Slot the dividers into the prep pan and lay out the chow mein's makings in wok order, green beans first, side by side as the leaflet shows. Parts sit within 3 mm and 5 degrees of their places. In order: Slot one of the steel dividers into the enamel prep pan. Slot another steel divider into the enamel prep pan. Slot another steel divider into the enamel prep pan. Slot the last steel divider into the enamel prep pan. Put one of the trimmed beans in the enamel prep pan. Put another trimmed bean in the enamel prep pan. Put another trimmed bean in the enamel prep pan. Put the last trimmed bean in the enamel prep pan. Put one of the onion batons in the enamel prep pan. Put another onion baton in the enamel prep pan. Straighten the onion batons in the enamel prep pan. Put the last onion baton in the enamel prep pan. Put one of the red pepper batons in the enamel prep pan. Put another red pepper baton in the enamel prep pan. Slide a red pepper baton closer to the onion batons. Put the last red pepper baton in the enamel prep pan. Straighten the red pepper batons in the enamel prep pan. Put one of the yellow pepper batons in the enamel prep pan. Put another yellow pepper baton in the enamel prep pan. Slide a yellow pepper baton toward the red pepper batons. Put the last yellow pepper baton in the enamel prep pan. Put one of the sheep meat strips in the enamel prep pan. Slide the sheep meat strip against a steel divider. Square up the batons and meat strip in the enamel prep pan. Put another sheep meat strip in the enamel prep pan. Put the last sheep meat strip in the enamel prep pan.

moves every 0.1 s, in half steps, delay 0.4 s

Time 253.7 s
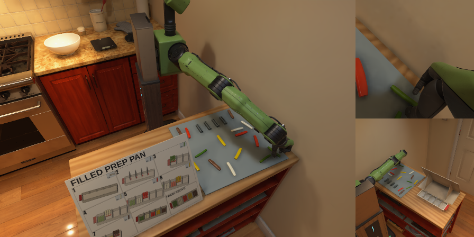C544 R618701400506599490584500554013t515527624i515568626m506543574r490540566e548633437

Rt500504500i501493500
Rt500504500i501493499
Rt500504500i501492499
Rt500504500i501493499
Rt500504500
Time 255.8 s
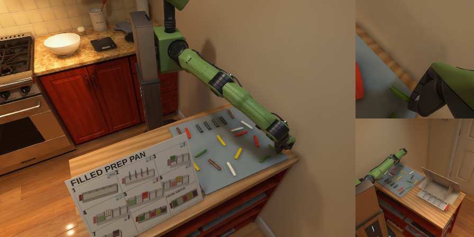C544 R619694400506599490584500554000t515537624i516555625m506544566r490541558e548624437

R498456502e500456500
R498454502e500456500
R500454502e500456500
R500454502e500456500
R498454502e500456500
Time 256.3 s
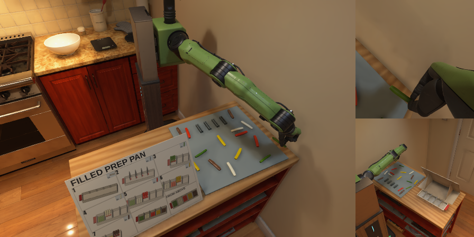C544 R619680400506599490584500554000t515537624i516555625m506545564r490542558e548611437

R498454502e500456500
R498456502e500456500
R500456502e500456500
R500454502e500456500
R500452502e500456500
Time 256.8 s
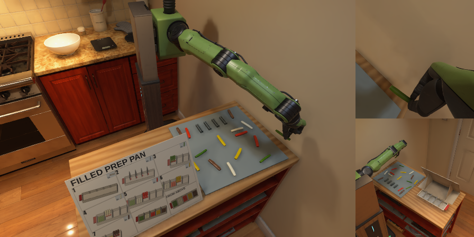C544 R619667400506599490584500554000t515537624i516555625m506545564r490542558e548599437

R498454502e500456500
R498454502e500456500
R498456502e500456500
R500456502e500456500
R500454502e500456500
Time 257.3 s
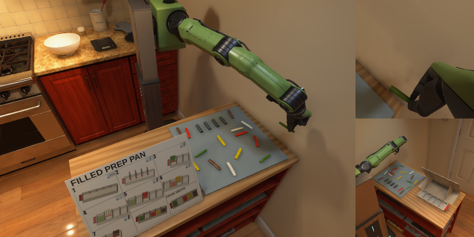C544 R619655400506599490584500554000t515537624i516555625m506545564r490542558e548586437

R498456502e500456500
R498452502e500456500
R498454502e500456500
R500454502e500456500
R500456502e500456500
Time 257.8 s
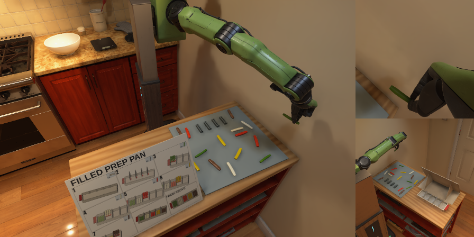C544 R619642400506599490584500554000t515537624i516555625m506545564r490542558e548574437

R500454502e500456500
R498456502e500456500
R498462502e498458500
R498470502e498462498
R500478500e498474500
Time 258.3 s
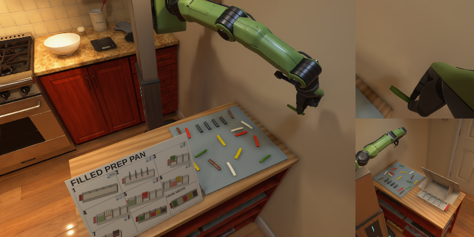C544 R619630400506599490584500554000t515537624i516555625m506545564r490542558e548561437

R500484500e500486500
hold
hold
hold
hold
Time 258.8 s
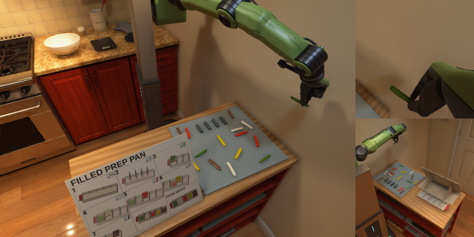C544 R618622400506599490584500554000t515537624i516555625m506545564r490542558e548553437

R493508505502498500500
R485522508504496500500
R476538515504492500500
R467550523506488501500
R458564530508484501500
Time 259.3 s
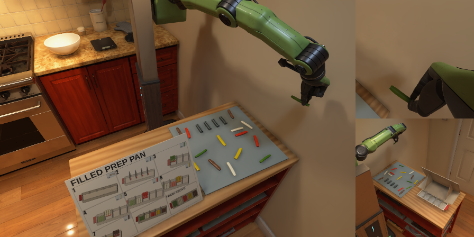C544 R618622400506599491584500554000t515537624i516555625m506545564r490542558e548553437

R452572537506480501500
R447576542506478501500
R447576546504478502500
R448576549502478502500
R448574551500478500500
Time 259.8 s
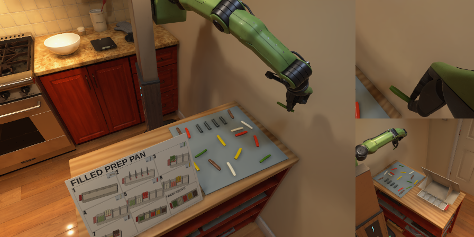C544 R608637407506600497576497565000t515537624i516555625m506545564r490542558e542558434

R448574553498480500500
R448572555496482498500
R449572557495486493500
R449572557495492489500
R452566553497500488500
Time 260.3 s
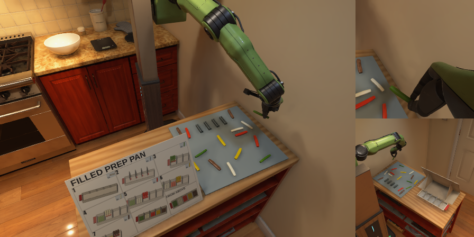C544 R594658421506600499562497579000t515537624i516555625m506545564r490542558e535564431

R456560549497504488500
R465550544497508488500
R474540537497508490500
R481528528499506492500
R488518521498504496500
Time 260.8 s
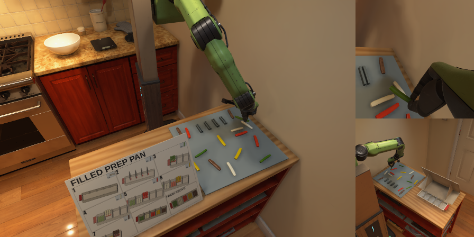C544 R581677435516599495557495582000t515537624i516555625m506545564r490542558e522572429

R495510511500502498500
hold
hold
hold
hold
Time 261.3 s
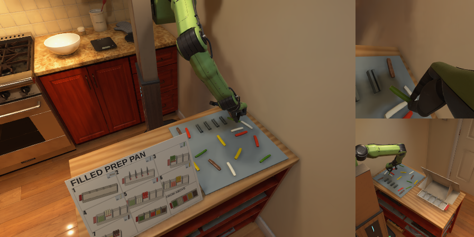C544 R576685442522597493561492579000t515537624i516555625m506545564r490542558e513579429

hold
B495500502
B487500505
B478500508
B470500511
B462500514
